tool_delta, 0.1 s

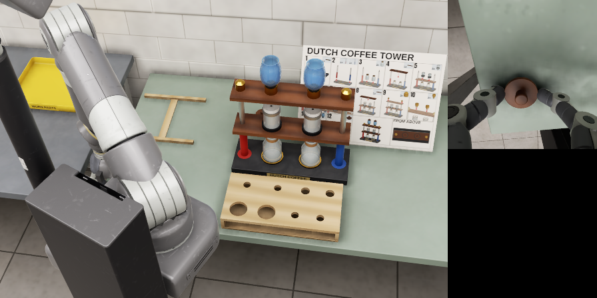R -411 1427 1155, 3 100 -1, 95 -3 -32, 45, tips 0 -37 176, 30 124 157, 0 31 179, -30 121 160. Base. Camera 1451, -5 74 68, 100 7 0

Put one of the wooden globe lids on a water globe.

R500501500499500500484t500508498i500494505m500489496r500498501 B500500500
